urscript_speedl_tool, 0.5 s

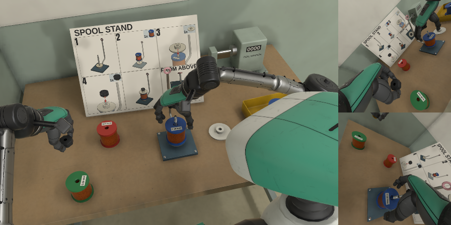R -15 683 622, 8 100 -1, -90 8 44, 78, tips 15 0 124, 24 93 125, 6 93 125, -10 40 66, -22 39 59. L -289 608 500, 1 100 1, -19 1 -98, 14, tips 13 -27 124, 15 -67 125, 6 -45 62, -10 -43 56, -22 -42 51. Base. Camera 795, -3 72 69, 100 5 0

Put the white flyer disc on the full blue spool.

speedl(in_tool([-0.021, -0.025, -0.096, -0.03, 0.01, 0.00]), a=5) # right
rq_move(111) # right
set_thumb([0.000, 0.025, 0.000]) # right
set_index([0.000, -0.028, 0.000]) # right
set_middle([0.000, -0.026, 0.000]) # right
set_ring([0.000, 0.000, 0.000]) # right
set_little([0.000, 0.000, 0.000]) # right
speedl(in_tool([0.000, 0.000, 0.000, 0.00, 0.00, 0.00]), a=5) # left
rq_move(254) # left
set_thumb([0.003, 0.001, 0.000]) # left
set_index([0.000, 0.000, 0.000]) # left
set_middle([0.000, 0.000, 0.000]) # left
set_ring([0.000, 0.000, 0.000]) # left
set_little([0.000, 0.000, 0.000]) # left
set_base([0.000, 0.000, 0.000])
